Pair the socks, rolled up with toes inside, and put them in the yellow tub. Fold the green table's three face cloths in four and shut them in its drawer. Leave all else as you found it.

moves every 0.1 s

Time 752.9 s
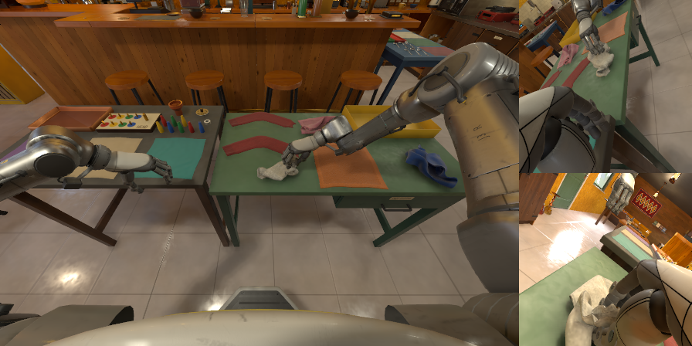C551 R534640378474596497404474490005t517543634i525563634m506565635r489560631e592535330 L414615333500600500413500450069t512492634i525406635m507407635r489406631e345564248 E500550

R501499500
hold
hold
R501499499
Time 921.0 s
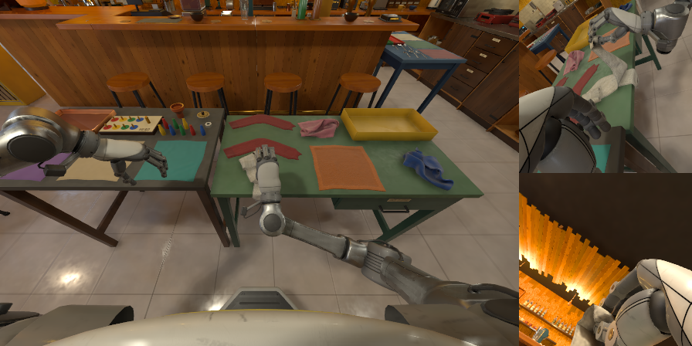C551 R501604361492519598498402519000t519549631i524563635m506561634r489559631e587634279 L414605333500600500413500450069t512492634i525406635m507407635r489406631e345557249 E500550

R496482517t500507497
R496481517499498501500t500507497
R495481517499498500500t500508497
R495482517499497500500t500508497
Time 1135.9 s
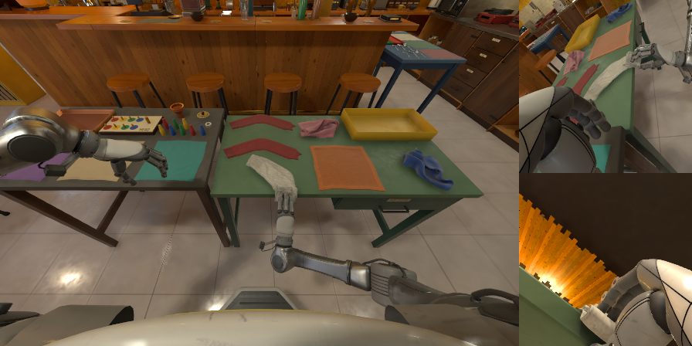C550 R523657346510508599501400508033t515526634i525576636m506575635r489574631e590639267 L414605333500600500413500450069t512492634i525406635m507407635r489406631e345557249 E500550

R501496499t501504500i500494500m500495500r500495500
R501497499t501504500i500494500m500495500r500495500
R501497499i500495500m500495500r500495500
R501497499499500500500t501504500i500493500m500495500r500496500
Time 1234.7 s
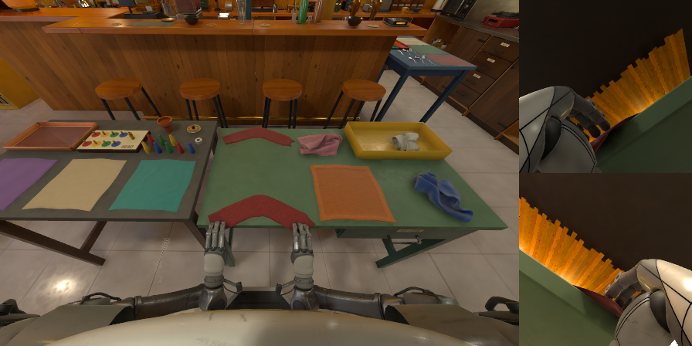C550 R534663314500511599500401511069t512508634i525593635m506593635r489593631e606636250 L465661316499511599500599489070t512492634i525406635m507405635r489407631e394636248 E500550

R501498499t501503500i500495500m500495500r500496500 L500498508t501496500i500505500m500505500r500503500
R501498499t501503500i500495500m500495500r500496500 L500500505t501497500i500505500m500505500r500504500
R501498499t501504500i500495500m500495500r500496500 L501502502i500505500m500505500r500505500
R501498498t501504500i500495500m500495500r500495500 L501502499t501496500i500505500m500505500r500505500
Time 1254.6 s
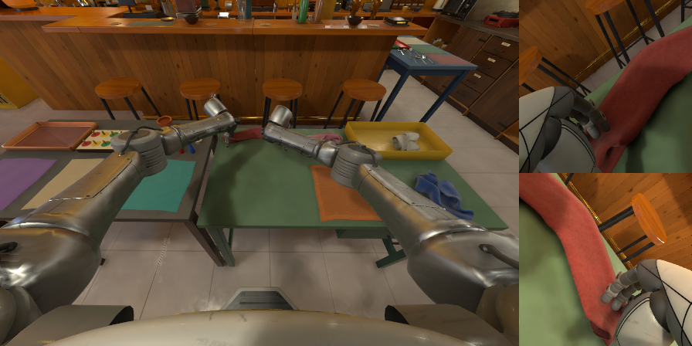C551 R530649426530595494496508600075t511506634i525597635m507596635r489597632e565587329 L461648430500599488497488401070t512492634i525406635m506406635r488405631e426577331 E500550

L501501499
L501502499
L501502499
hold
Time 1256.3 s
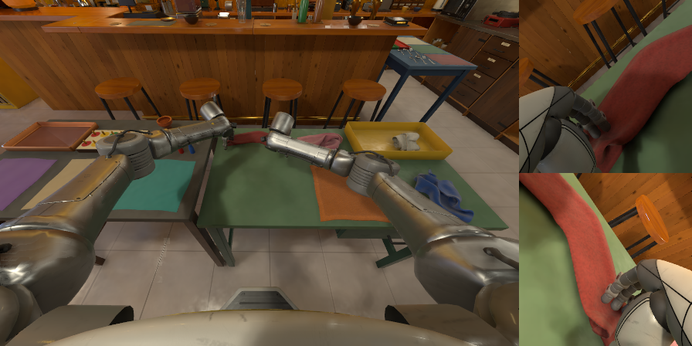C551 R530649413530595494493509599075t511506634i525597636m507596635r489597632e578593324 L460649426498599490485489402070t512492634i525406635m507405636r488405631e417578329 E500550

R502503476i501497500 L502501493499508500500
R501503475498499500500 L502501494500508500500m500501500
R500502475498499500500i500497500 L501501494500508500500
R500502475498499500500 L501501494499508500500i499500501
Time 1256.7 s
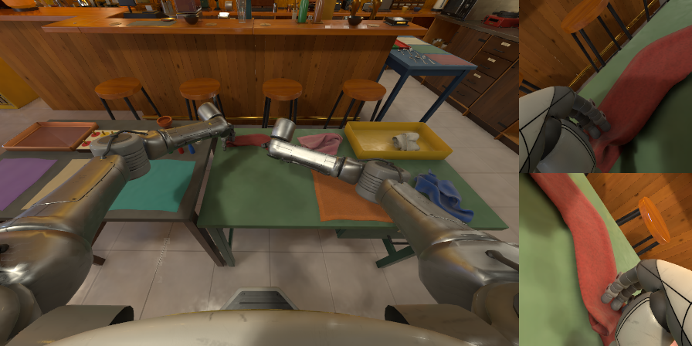C551 R530649403530595495491508599075t511506634i525596636m507596635r489597632e585596321 L460649424497599490474490404070t512492634i525406635m506406635r488405631e414578328 E500550

R501502475498499500500 L503501494499508500500
R502502476498499500500i501497500 L504501495499508500500
R501502476 L505501495499509500500
R500503476499499500500 L505501495500509500500
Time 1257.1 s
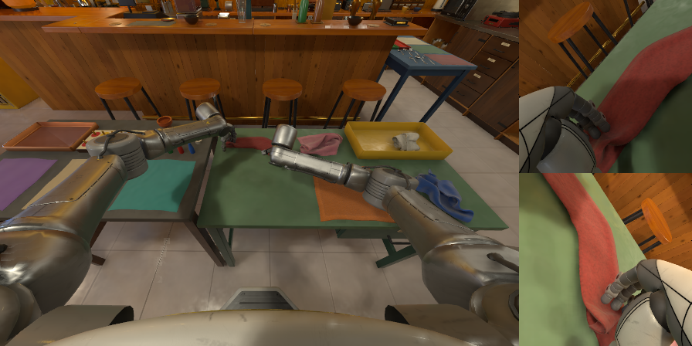C550 R530649394529595495490509599074t511506634i525595635m507596635r489597632e590599317 L461649423496599490463489408070t512492634i524406636m506406635r488405631e413577328 E500550

R501503475499498499500 L506501494500509500500i501500500
R501502475 L506501494499508500500i501500499
R501502475498499500500i500498500 L507501495499508501500
R501502476498499500500 L508501495499509501500m501499500
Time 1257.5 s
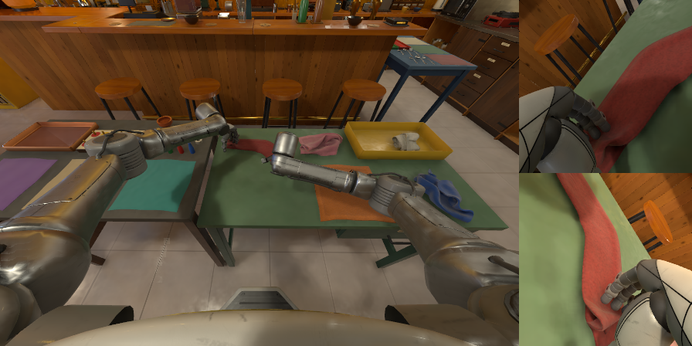C550 R530649385530595496488508599074t511506634i525595635m507596635r489597632e594602314 L463649421495599491453489413069t512492634i525407635m506407635r488405631e413577328 E500550

R501502475 L509501494500509500500i501499500
R501502475499499500500i500499501 L509502494500509500500
R500502475499498500500 L509501494499509500500i500499500m500499500
R501502476 L511501494499509500500i500499500
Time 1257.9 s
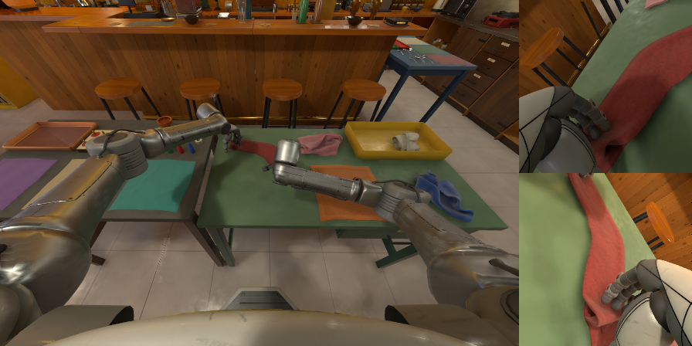C550 R529649375530595496486508599075t511506634i524597636m507596635r489597632e597605310 L466649419494599492442490419070t512492634i525406635m507406635r488405631e414577328 E500550

R501502476498499499500i501498500 L512502494499510500500
R501502476498499499500 L513502494500510501500m500499500
R501502475i501497500 L513502493499509501500
R501502475499499500500 L514502492499509500500
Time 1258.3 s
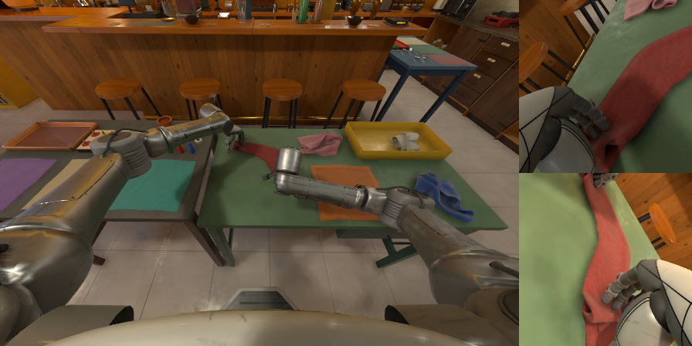C550 R529649366530595496484509598074t511506634i525596636m507596635r489597632e600608306 L471649417493599493432490428070t512492634i525406635m507406635r488405631e416577329 E500550

R500503476499498500500 L514502492499509500500
R500503479 L513502493499509501500i500499501
R501502481 L511502494499508501500m500498501
R502503485 L509502494499506501500
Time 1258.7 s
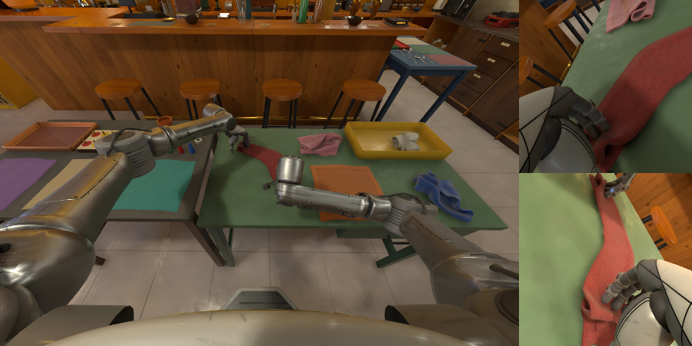C550 R529649358530595497483509598074t511506634i525596635m507596635r489597632e602610303 L476649415492599493424490436070t512492634i524406636m507406635r488405631e418577330 E500550

R502503489 L507502495500504501500
R501503494498499500500
hold
hold
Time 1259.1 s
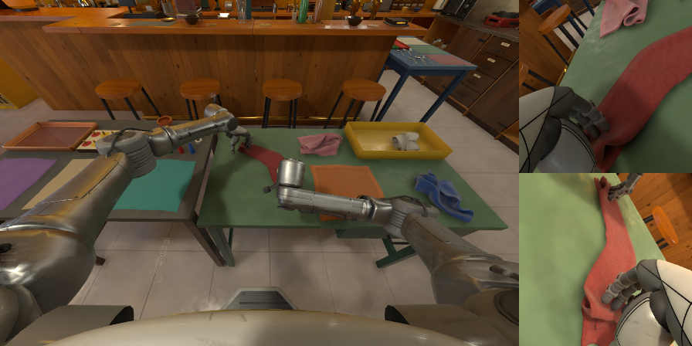C550 R529649355530595497482509598074t511506634i524596635m507596635r489597632e602611302 L477649414492599494422490439071t512492634i524406636m506405635r488405631e418577330 E500550

hold
Li501499499m500499500
hold
Ri502497500
B499500500
B497501500
Lm500500501 B495501500
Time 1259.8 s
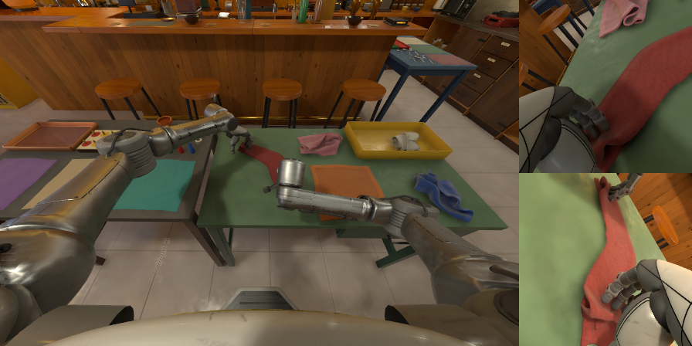C551 R529649355530595497482509598074t511506634i525596635m507596635r489597632e602611302 L477649414492599494422490439071t512492634i525405635m506405635r488405631e418577329 E500550

L501502498 B494501500
Li501500501 B493502500
B492502500
B491502500
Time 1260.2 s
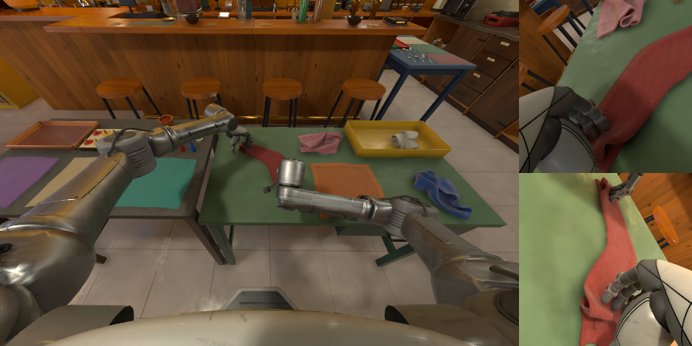C550 R529649355530595497482509598074t511506634i525596635m507596635r489597632e602611302 L477649414492599494421490439072t512492634i525404636m506404635r488405631e418577330 E500550

Li500501500 B490502501
Li500502500m501502500 B490502501
Ri500497501 B490502500
B490502500
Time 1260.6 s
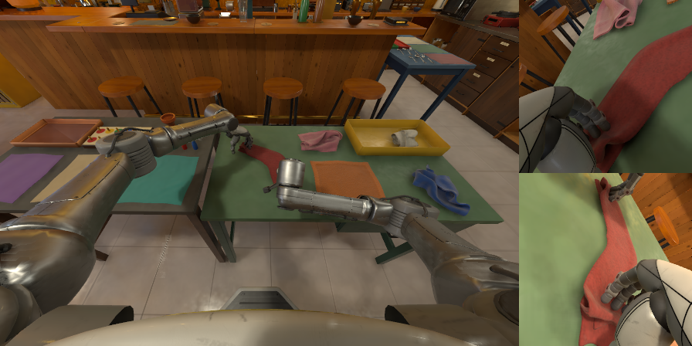C550 R529649355530595497482509598075t511506634i525596635m507596635r489597632e602611302 L477649414492600494421490439071t512492634i525405636m507405635r488405631e418577330 E500550

Li500502500 B489503500
B490502500
Lm500501500 B490502500
B491502500
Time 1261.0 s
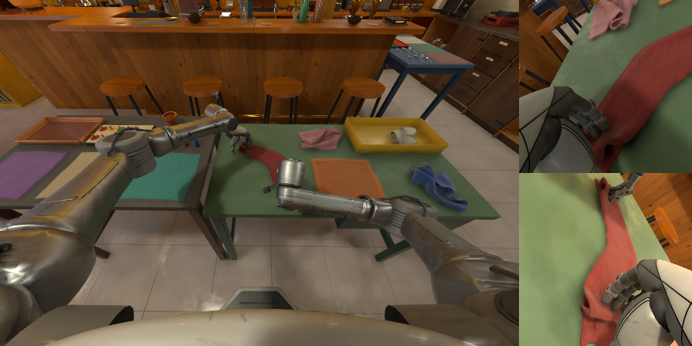C550 R529649355530595497482509598074t511506634i524596636m507596635r489597632e602611302 L477649414492599494421490439070t512492634i525406635m507406635r488405631e418577330 E500550

Ri502497500 Lm499501501 B492502500
B494501500
Ri502497500 B495501500
B496501500
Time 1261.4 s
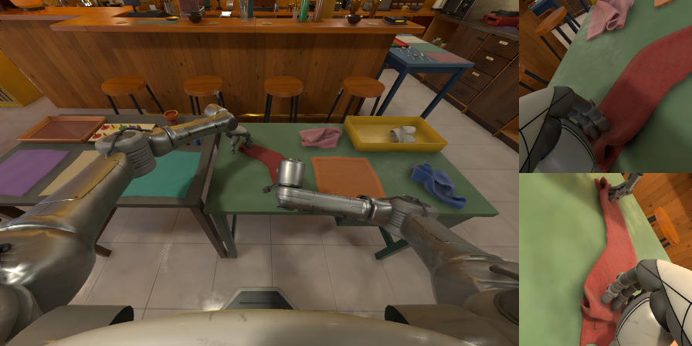C551 R528649355530595497482509598074t511506634i525596635m507596635r489597632e601611302 L477649414492599494421490439070t512492634i525406635m506406636r488405631e418577329 E500550

Li500501500
hold
B499500500
Lm501500500 B498500500
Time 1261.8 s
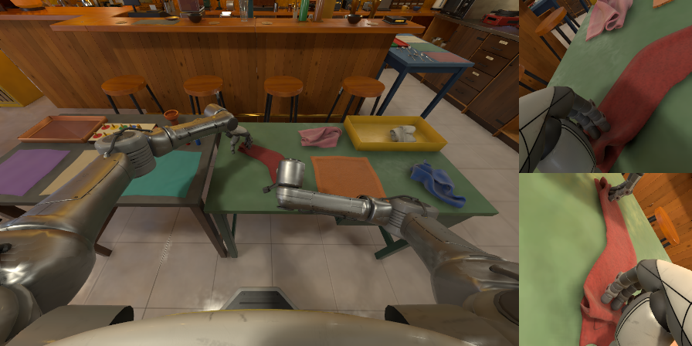C551 R528649355530595497482509598074t511506634i525596635m507596635r489597632e601611302 L477649414492600494421490439070t512492634i525407635m506406636r488405631e417577329 E500550

B496501500
Li500500501 B494501500
B493502500
B492502500
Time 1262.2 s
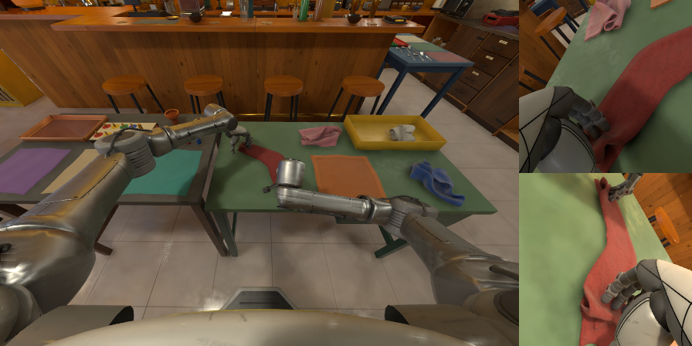C551 R528649355530595497482509598074t511506634i525596635m507596635r489597632e601611302 L477649414492600494421490439070t512492634i525405636m507406635r488405631e417577329 E500550

Li500501500 B492502500
R501503498499500499500 B491502500
Li500501499 B490502500
Lm499500500 B489503500
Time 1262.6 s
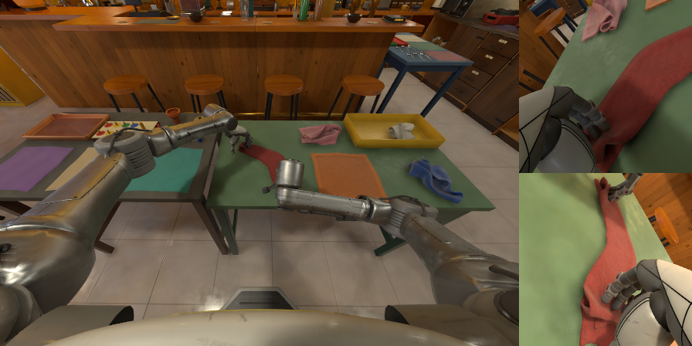C551 R528649355530595497482508598075t511506634i525596635m507596635r489597632e600611302 L476649414492600494421490439071t512492634i524405636m507406635r488405631e416577329 E500550

Ri501496500 B489503501
Li501501500 B490503501
B490503500
B490503500
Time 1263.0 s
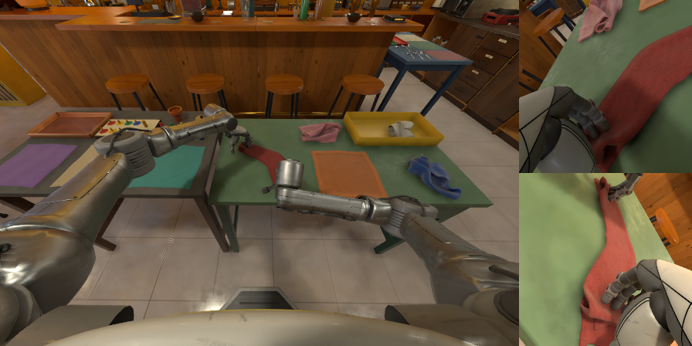C551 R528649355530595497482508598074t511506634i525596635m507596635r489597632e600611302 L476649414492599494421490439071t512492634i525406635m506405635r488405631e416577329 E500550

Lm501501500 B491502500
B492502500
Ri500498501 B493502500
B495501500
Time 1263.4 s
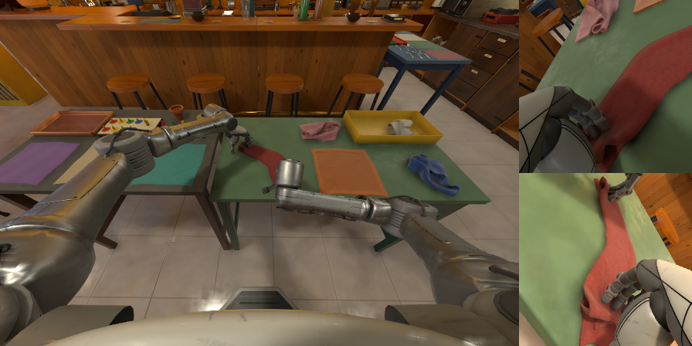C551 R528649355530595497482508598074t511506634i525596635m507596635r489597632e600611302 L476649414492599494422490439070t512492634i525406635m507406635r488405631e416577329 E500550

B496501500
hold
Li500501501 B498500500
Ri502496500 B496500500
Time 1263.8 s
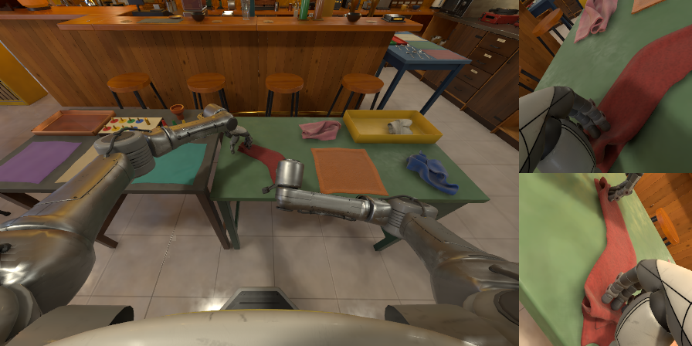C551 R528649355530595497482508598075t511506634i524597636m507596635r489597632e600611302 L476649414492599494421490439070t512492634i525406635m507406635r488405631e416577329 E500550

Lm500500501 B493502501
Li500501500 B494502500
Ri502496500
hold
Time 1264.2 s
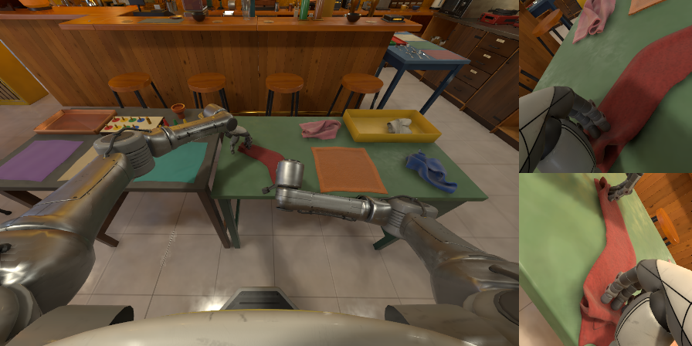C550 R528649355530595497482508598074t511506634i525595635m507596635r489597632e600611303 L476649414492600494421490439070t512492634i525406636m507405636r488405631e416577330 E500550

hold
Lm499500500
hold
Ri500500501 Li500499500m499498500
Li500499500
Ri500500501 Li500498500
Ri500501500
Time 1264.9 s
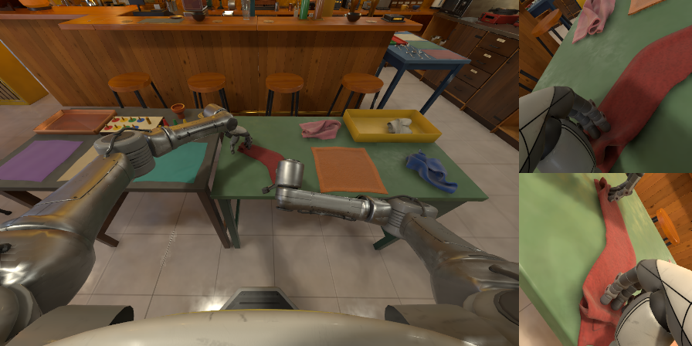C551 R528649355530595497482508598073t511506634i525594636m507596635r489597632e600611302 L476649414492599494421490439070t512492634i525407635m506406635r488405631e416577329 E500550

hold
R500500500500500500500 L500500499500500500500m500498501
Ri501502500 L500499499
R501500499500500502500 L500496499
R502500498500500505500i500502500 L500492499i499498500
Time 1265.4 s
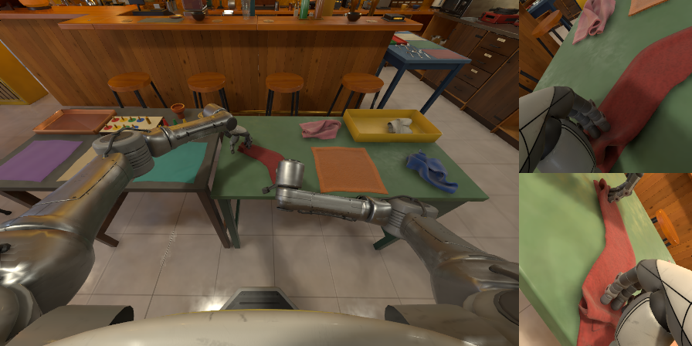C551 R528648355529596498482508598074t511506634i525595636m507596635r489597632e601611301 L476648413492600494421490439071t512492634i525406636m506405636r488405631e415577328 E500550

R503501498501500507500i500502500 L500487499
R504502497502500509500i500502500 L500484499i500500499m500501500
R504503496505499510500i500502500 L499482498i501501500m500501499
R504504495508498510500 L498481497
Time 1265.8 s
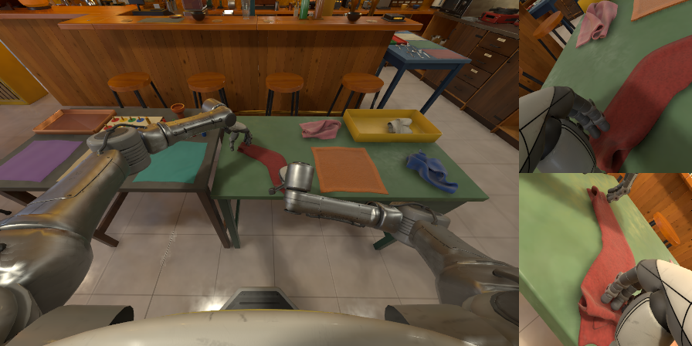C551 R528649354517599502481502598075t511506634i525596636m507596635r489597632e606613295 L476643413492599494421490439071t512492634i525405635m506405636r488405631e414574329 E500550

R503505495510498509500 L498482495
R503506494511499508500 L496483493
R503506493512499508500 L493484492
R503506493513499508500 L492484490
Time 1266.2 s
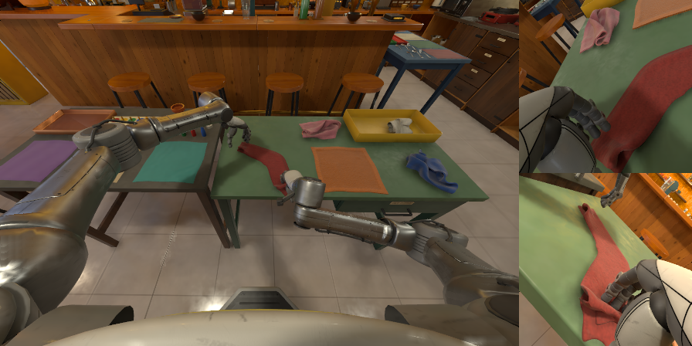C551 R529651353505598517479485597075t511506634i525598636m507597635r489597632e613617284 L474636411492599494421490439071t512492634i525406636m506405635r488405631e409571328 E500550

R503507493513498508500i500499500 L491485488
R502507493512498508500m500499500e510508471 L490485487
R502507493513499507500i500498499e508509471 L490485486
R502507494513499506500 L489484485500501499500
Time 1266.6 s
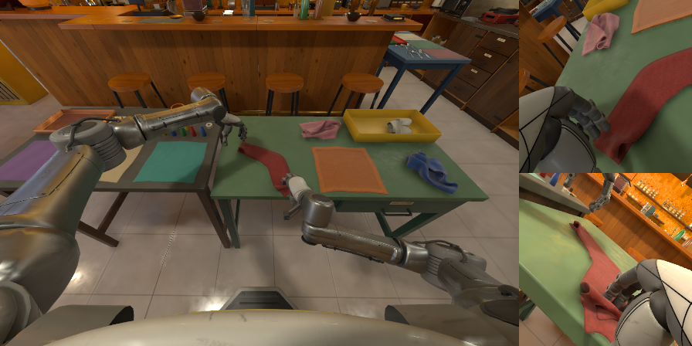C551 R530654351494594534480465592075t511506634i525597635m507597635r489597632e617620271 L471630407492599494421490439071t512492634i525406636m506405635r488405631e401568326 E500550

R501507494514499505500 L486483481e477490490
R501507494514500504500i500499500 L483481477500502499500e473489487
R500507493514500503500 L481481473500502499500e470488484
R501507494514500503500i500499501 L479482470500502498500
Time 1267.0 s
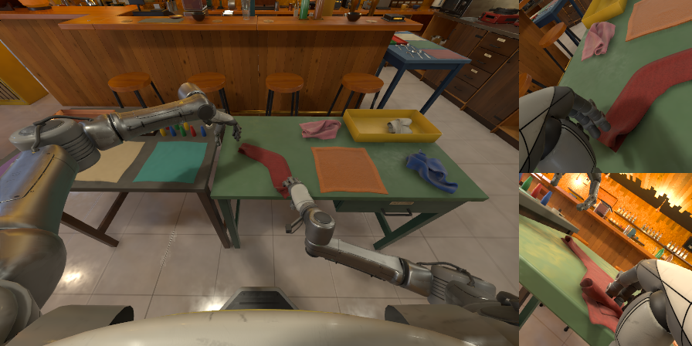C551 R530656350489585551482447583075t511506634i525596635m507597635r489597632e617625259 L464623398493600495420492441071t512492634i525406636m506405635r488405631e389563320 E500550

R501507494515500503500m500498500 L477482468501502498500
R500507494515500503500 L477482467501502499500
R501507495514500503500 L477484466500502499500
R501507495514500503500e496504489 L477485467500502499500
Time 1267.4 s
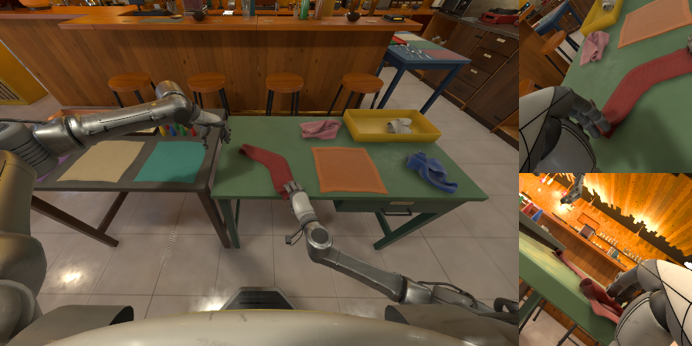C551 R530658349486572568485431571074t511506634i525596636m507596635r489597632e614630249 L455616385495600498418494443071t512492634i525406636m506405635r488405631e375559310 E500550

R501506495512500503500e498502495 L477487469499502499500
R501505496511499503500 L478488470499502499500
R501505496510499503500 L478489470500502499500
R501504496510500502500i499498500 L478489469
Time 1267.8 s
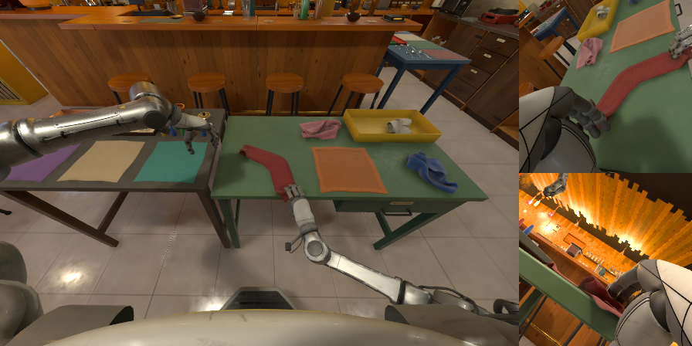C551 R530660347483559579487420558075t511506634i525597636m507596635r489597632e614630248 L446611373496600498417496445071t512492634i525406636m506405635r488405631e364554298 E500550

R501504496510500502500 L478489469500501499500
R501504497510500502500 L478490469499502499500
R501504497509500502500i500498500 L478491469499502499500
R501503497509500502500 L478492469500502499500
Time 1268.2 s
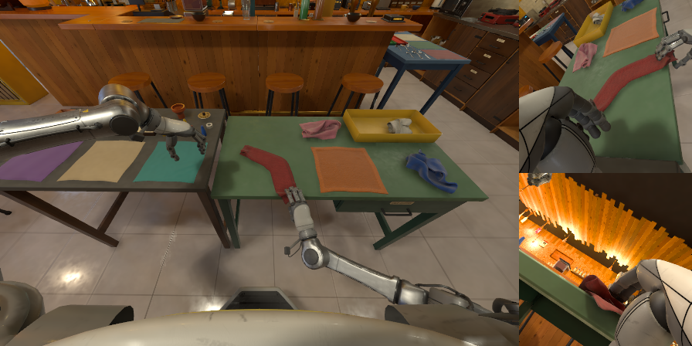C551 R531661347482547586490412546074t511506634i524596635m507596635r489597632e613631249 L436607360497600499415497447071t512492634i525406636m506405635r488405631e356548285 E500550

R501503496510500502500 L477493469
R501504496510500502500 L478494469500501499500
R501504497511500503500 L478496469
R501503498511500503500 L478497469500501499500
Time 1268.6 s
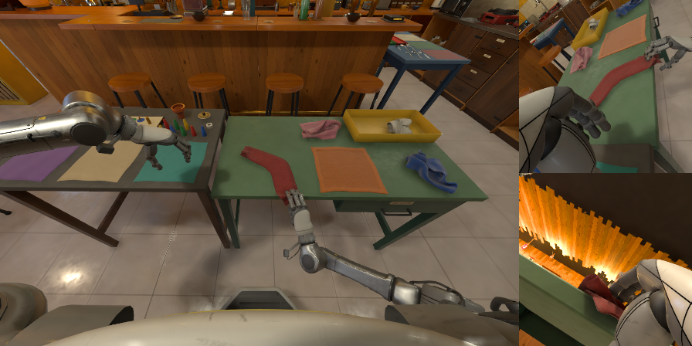C550 R531662346480533592493406532074t511506634i524596635m507596635r489597632e610632252 L427605348499600500414499448071t512492634i525406636m506405635r488405631e350540270 E500550

R501504498511500502500i501498500 L478497469
R501503497511500502500 L478497470
R501503497510500502500 L481497473499501500500
R501502497509500502500 L485498477
